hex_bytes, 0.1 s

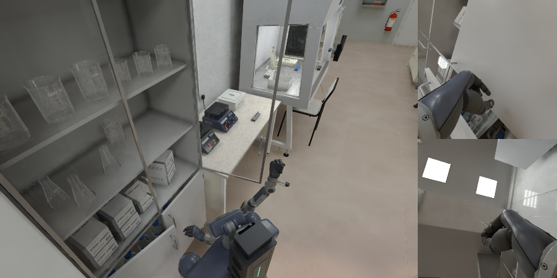R 399 947 916, 1 -82 -58, 17 -57 81, 0, tips 14 39 124, 21 48 125, 4 50 125, -12 51 122, -28 53 109. L -209 1421 771, -90 42 10, 37 86 -36, 2, tips 15 -34 125, 16 -60 125, 6 -44 74, -10 -41 66, -21 -39 60. Camera 1934, -2 62 78, 100 4 0

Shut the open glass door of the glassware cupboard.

74F8A27E67E974383FFFF800800800800800800800800800800800800800800800800800800800800800FA3800800800800800800800800800800800800800800800
